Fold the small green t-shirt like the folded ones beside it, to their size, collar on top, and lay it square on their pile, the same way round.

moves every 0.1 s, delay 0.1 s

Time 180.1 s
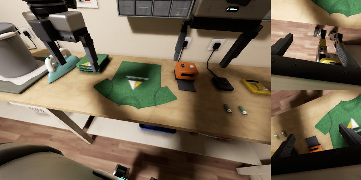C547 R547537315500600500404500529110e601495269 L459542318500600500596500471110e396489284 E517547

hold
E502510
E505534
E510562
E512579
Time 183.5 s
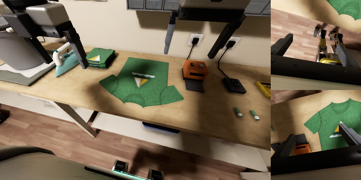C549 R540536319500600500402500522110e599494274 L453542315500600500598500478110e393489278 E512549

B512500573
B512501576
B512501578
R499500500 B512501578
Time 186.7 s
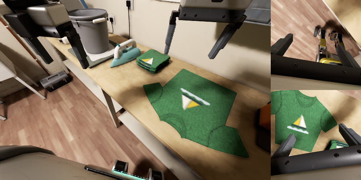C549 R540536319500600500402500522110e598494277 L453542315500600500598500478110e392489275 E512549

B501500488
B501500490
B502500491
B502500493
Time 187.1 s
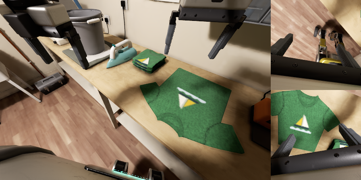C549 R540536319500600500402500522110e598494277 L453542315500600500598500478110e392489276 E512549

B501500495
hold
hold
hold
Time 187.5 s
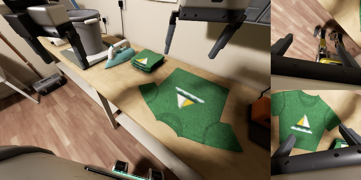C549 R540536319500600500402500522110e598494277 L453542315500600500598500478110e392489276 E512549

hold
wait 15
B500500497
B500500485
B500500468
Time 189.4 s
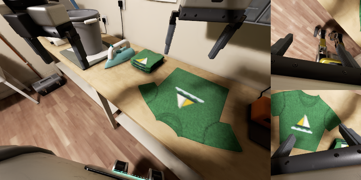C549 R540536319500600500402500522110e598494277 L453542315500600500598500478110e392489276 E512549

B500500452
R502500500 L502500500 B500500442
B500500437
B500500436
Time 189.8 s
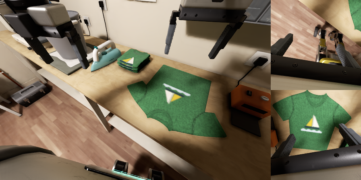C549 R541536319500600500402500522110e598494277 L453542315500600500598500478110e393488276 E512549

B500500442
B500500453
L499500500 B500500468
B500500485
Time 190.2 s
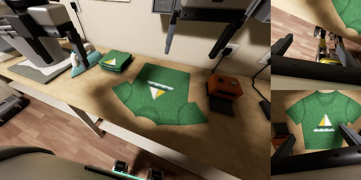C549 R540536319500600500402500522110e597494278 L453542315500600500598500478110e392488275 E512549

R498500500 L498500500
hold
hold
hold
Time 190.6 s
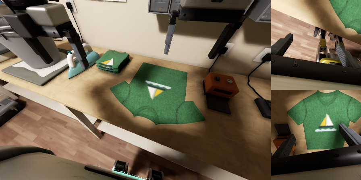C549 R540536319500600500402500522110e598494277 L453542315500600500598500478110e392489276 E512549

hold
hold
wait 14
B500500495
B500500483
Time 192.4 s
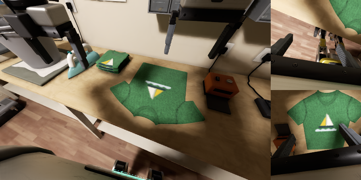C549 R540536319500600500402500522110e598494277 L453542315500600500598500478110e392489276 E512549

B500500469
B500500456
R501500500 L501500500 B500500445
L501500500 B500500436
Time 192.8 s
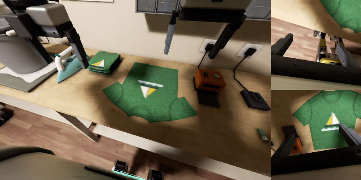C549 R540536319500600500402500522110e597494279 L453542315500600500598500478110e391489274 E512549

R501500499 B500500430
L501500501 B500500427
B500500428
R500500500 L500500500 B500500431
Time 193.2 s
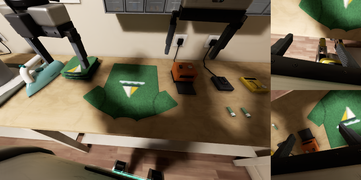C549 R540536318500600500402500522110e597494280 L453542315500600500598500478110e391488273 E512549

B500500436
B500500444
B500500455
B500500468
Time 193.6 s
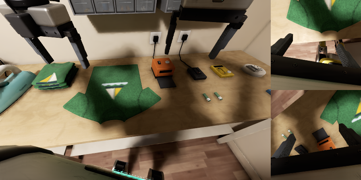C549 R540536318500600500402500522110e597494278 L453542315500600500598500478110e392488274 E512549

R499500500 L499500499 B500500482
hold
R498500501
R499500501 L499500500
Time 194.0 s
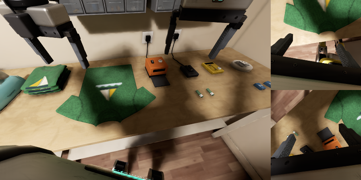C549 R540536318500600500402500522110e598494277 L453542315500600500598500478110e392489276 E512549

hold
hold
hold
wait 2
L499500501500499500500
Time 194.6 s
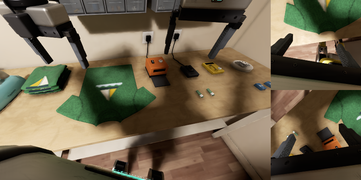C549 R540536319500600500402500522110e598494277 L453542315500600500598500478110e392489276 E512549

L496499504501498499500
L493499507502496497500
L490499510502494496500e492507493
L487498513502492495500e491508491
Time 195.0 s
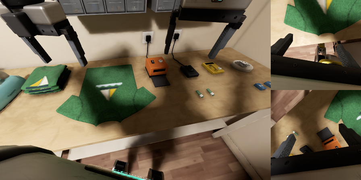C549 R540536319500600500402500522110e598494277 L451541317503600502598497483110e391491275 E512549

L485498515503490494500e489511490
L481500517504488493500e487516490
L478501519504487491500e486520490
L476504520503487490500e485524490
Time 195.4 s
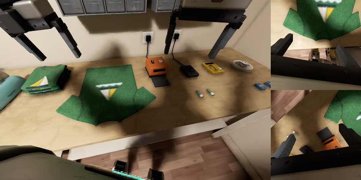C549 R540536319500600500402500522110e598494277 L442541325514599509599486501110e384498270 E512549

L474507521503487490500e486527492
L474511522502486490500e487530494
L475516522501486489500e489532496
L477521523501487489500e491535500
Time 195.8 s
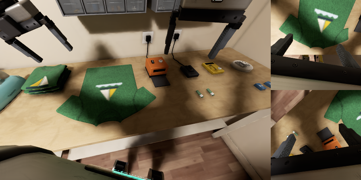C549 R540536319500600500402500522110e598494277 L432545334526595515594471518110e380508268 E512549

L481525524500488489500e493537503
L487530524499489490500e496538508
L493535524498490491500e500538513
L501537526498493491500e503538517
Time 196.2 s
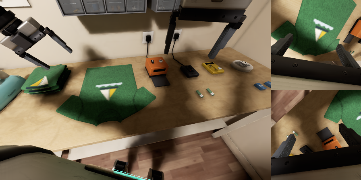C549 R540536319500600500402500522110e598494277 L425557344539590519583457534110e377524269 E512549

L509539526497495493500e508535523
L519539527497497495500e512532526
L527538527497499497500e516528530
L533536526497501499500e520523533
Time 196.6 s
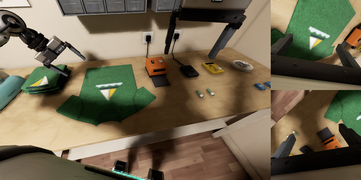C549 R540536319500600500402500522110e598494277 L431574356547587518576450542110e380540278 E512549

L537532525498503501500e523517534
L540529524499504503500e526512535
L542524523500505506500e528506535
L542519522502506508500e530500535
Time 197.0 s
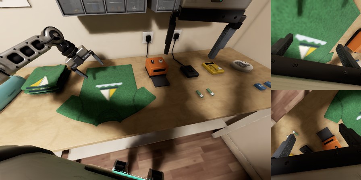C549 R540536319500600500402500522110e598494277 L450589368544589512581455538110e394549298 E512549

L540513521504507510500e531495533
L536508521505507511500e531490530
L532504521506506512500e531485528
L528500521507506513500e530485523
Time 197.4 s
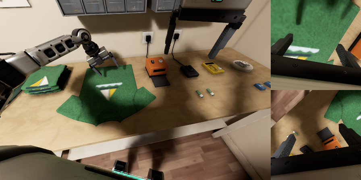C549 R540536319500600500402500522110e598494277 L465593376532594514589465528110e404546308 E512549

L523496520508506513500e529482521
L519493519509505513500e526480517
L515489519509504513500e524480513
L513487519509504512500e522481510
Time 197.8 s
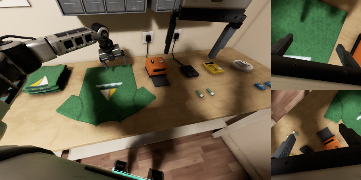C549 R540536319500600500402500522110e598494277 L476590386513596525597483516110e420536319 E512549

L509487517509504510500e520484509
L507487515508503509500e516485506
L505488513507502508500e515486504
L504490510506501506500e512490504
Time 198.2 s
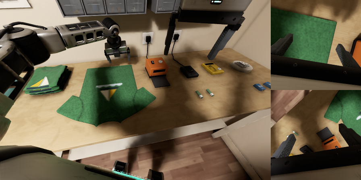C549 R540537319500600500402500522110e598494277 L479586392502594535599495510110e426531321 E512549

L503491507504501504500e506492501
L501494504502501503500e505494501
hold
L500500501
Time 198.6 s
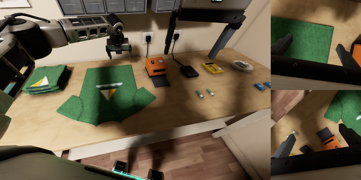C549 R540536319500600500402500522110e598494277 L480582395496592540600500509110e430527323 E512549

hold
hold
R499500500500501500495 L500501500501500500495
R497501500500503500490 L500501500501500500490
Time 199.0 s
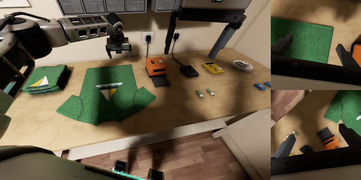C549 R540536319500600500402500522110e598494277 L480581395497591540600500509106e430527322 E512549

R496502499500505500500 L500502500
R495502499500507500495 L500501500500500500495
R494503499500508500500 L500502501
R493504499500509500495 L499502501500500500495
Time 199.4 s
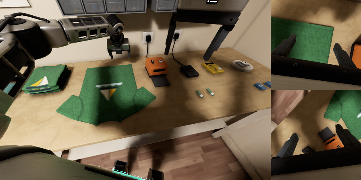C549 R538537318500600500405500530095e597494277 L480582395496591541600500508095e430527322 E512549

R492505498500511500500 L499502501
R491506498500512500495 L500502501500500500495
R490506498500513500500 L500502501
R490507499500513500495 L500502501500500500495
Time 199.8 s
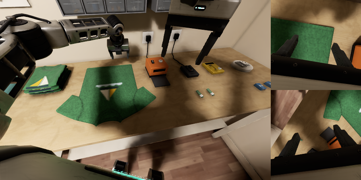C549 R535539318500600500411500546085e595493278 L480583396496591541600500509085e430528323 E512549

R489508499500513500500 L500503501
R490508498500514500495 L500503501500500500495
R490508498500514500500 L499503502
R490509498500513500495e493495501 L500504502500500500495
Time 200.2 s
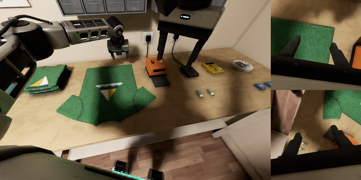C549 R530543317500600500423500563075e592492280 L480584396496591541600500509075e431528323 E512549

R490509498500513500500 L500504501
R490509499500513500495 L500504501500500500495
R490509499500514501500 L499504502
R491510498500514501495 L499505502500500500495
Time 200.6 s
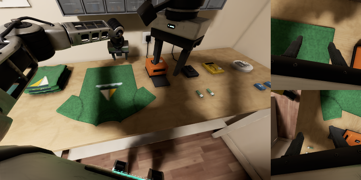C549 R526547316500600500437500578065e589491281 L479586397496591541600500509065e431529323 E512549

R491510498500513500500 L500504502
R490510498500513500495 L500503502500500500495
R490510499500514500500 L500504502
R491510498500514500495 L500504502500500500495
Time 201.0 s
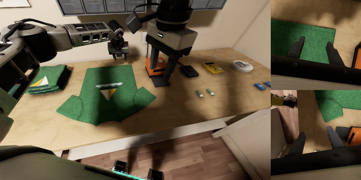C549 R521551316500600500455500589055e586491282 L479588398496591541600500509055e432530323 E512549

R491510498500513500500 L500504502
R491511499500513500500 L499504501
R490511499500513500500e490497502 L499505501
R491511499500513500500 L499505502
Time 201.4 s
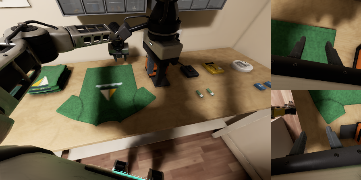C549 R517556315500600500474500597050e582491284 L479590399496591541600500509050e433531323 E512549

R491511498500514500500 L500504502
R491512498500514500500 L500503502
R491512498500513500500 L500504502
R491511499500513500500 L499504502
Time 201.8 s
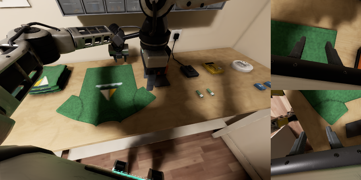C549 R513561314500600500495500600050e578490285 L479591399496591541600500509050e433532323 E512549

R491511499500513500500 L499504502
R492512499500514501500 L500504502
R492513498501514501500 L500504502
R492512498501513500500 L500504501
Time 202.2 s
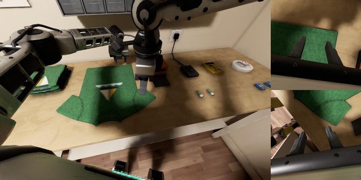C549 R510566314500600500516500599050e574490287 L479593400496591541600500509050e434533323 E512549

R491512499500513500500 L500504501
R491512499500514500500 L499504502
R492513499500514500500e487498501 L499504502
R493512499500513500500 L500504502
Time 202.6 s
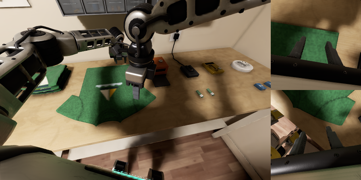C549 R506572313500600500536500593050e569491288 L478595401496591541600500509050e435534323 E512549

R492512499500513500500 L500504502
R493513499500514500500 L500504502
R493513498500513500500 L499504502
R493513498500513500500 L499504502
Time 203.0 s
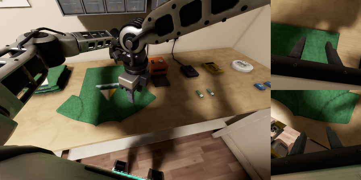C549 R503577313500600500554500584050e563491289 L478597402496591541600500509050e436535324 E512549

R492513499500514500500 L500505501
R493514499500514500500 L500505501
R493514499500513500500 L500504502
R493513499500513500500 L500503502
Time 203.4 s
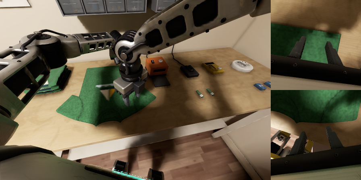C549 R499583312500600500570500571050e558492290 L478599403496591541600500509050e437536324 E512549

R494513499500513500500 L500503502
R494513499500514501500 L499504502
R494514499500514500500e491507503 L499504501
R494514499500513500500e494511506 L499503501
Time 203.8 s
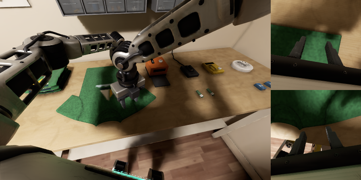C549 R497589312500600500584500555050e553494291 L478600403496591541600500509050e438537324 E512549

R494514499500513500500e497514507 L500503502
R494514499501513500500e498515507 L500503501
R495514499501513500500e499516507 L500503501
R495513499500513500500e500516507
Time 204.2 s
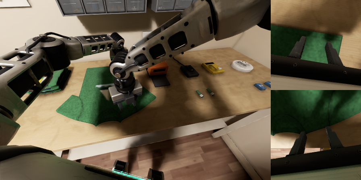C549 R494596311500600500593500537050e551500294 L478602404496591541600500509050e439538324 E512549

R496512499500511500500e501516506 L501502501
R497510500500509500500e502514505 L500502501
R498508500500508500500e502511504
R498507500500507500500e502511504 L500501501
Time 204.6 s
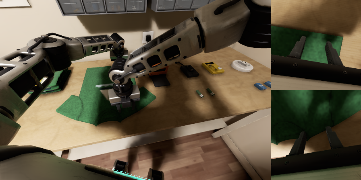C549 R492600311500600500598500521050e552506297 L478602404496591541600500509050e439538324 E512549

R499506500500505500500e502509503
R500504500500504500500e502507502
R500502500
hold
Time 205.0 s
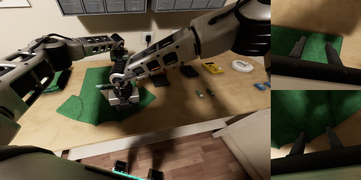C549 R492603311500600500599500514050e552510298 L478603404496591541600500509050e440539324 E512549

hold
hold
R500501500 L499501501
R499503502 L499502503
R499505503 L499503504
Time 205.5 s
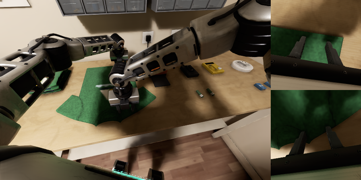C549 R492603311500600500599500514050e552511298 L478603405496591541600500509050e440539324 E512549

R499505503 L499504504
R499505503 L499504504
R499505503 L499503504
R499504503 L499503504
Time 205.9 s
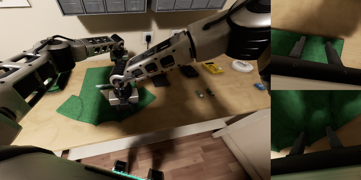C549 R492605313500600500599500514050e551513299 L477604407496591541600500509050e442540324 E512549

R500504501 L499504502
R500503500 L500503501
R500503500e502504501 L500503500
R500503500e504508502 L500503500
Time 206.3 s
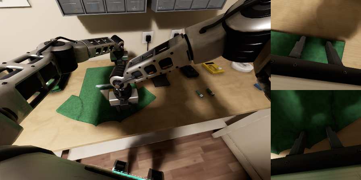C549 R491607313500600500599500514050e551514299 L477606408496591541600500509050e444541324 E512549

R500504500e505509502 L500504500
R500504500e504509502 L500504500
R500500500e500500500 L500500500
hold
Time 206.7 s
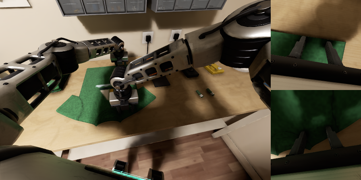C549 R491608313500600500599500514050e553518300 L477607408496591541600500509050e444542324 E512549

hold
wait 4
R500501500 L500501500
R500502500 L500503501
hold
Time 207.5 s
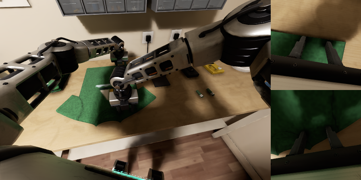C549 R491608313500600500599500514050e552517300 L477607408496591541600500509050e444541324 E512549

R500503500 L500504501
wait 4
L499505501
hold
L499504500
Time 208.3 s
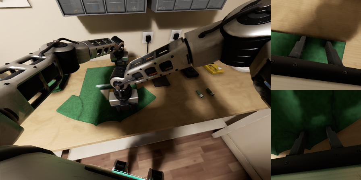C549 R491608313500600500599500514050e552517300 L477607408496591541600500509050e445542324 E512549

R500504500
hold
R500503500500500500495 L500505501499500500495
hold
